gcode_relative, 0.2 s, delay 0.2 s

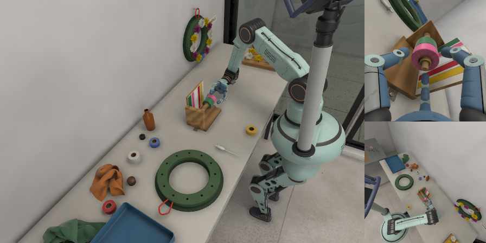R 425 44 945, 2 100 -7, 91 1 41, 66, tips 0 -41 146, 35 21 147, -35 20 147. Base. Camera -64 995 1805, 44 -57 -69, -84 -53 -9

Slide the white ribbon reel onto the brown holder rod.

G91 G1 X20.8 Y-22.2 Z24.2 A-4.3 B-2.1 C2.0 S75.2
